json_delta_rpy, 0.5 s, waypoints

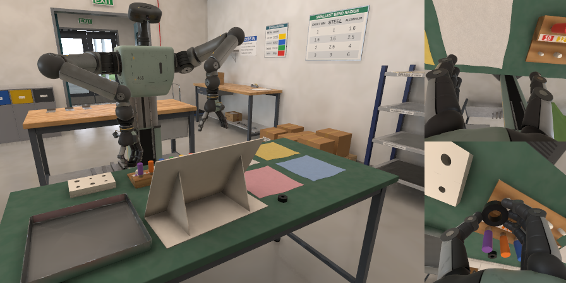R 435 -214 90, 0 2 -100, -53 85 2, 44, tips 0 -32 145, 23 20 146, 0 30 146, -23 21 147. L 427 229 195, 0 0 -100, 0 -100 0, 126, tips 0 76 145, 23 -74 147, 0 -74 147, -23 -74 147. Base. Camera 1600 -456 537, -82 48 -30, 50 86 0

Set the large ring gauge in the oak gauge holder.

{"right": {"position": {"x": -6.5, "y": 114.9, "z": -3.1}, "rotation": {"roll": 0.8, "pitch": 0.3, "yaw": -31.5}, "grip": 0.23, "thumb": {"thumb_x": 0.0, "thumb_y": 10.6, "thumb_z": -2.8}, "index": {"index_x": 0.0, "index_y": -5.0, "index_z": -1.3}, "middle": {"middle_x": 0.0, "middle_y": -6.2, "middle_z": -1.1}, "ring": {"ring_x": 0.0, "ring_y": -6.1, "ring_z": -1.5}}, "left": {"position": {"x": -0.3, "y": 0.7, "z": -0.6}}, "base": {"forward": 0.0, "left": 0.2, "turn_left": 0.0}}
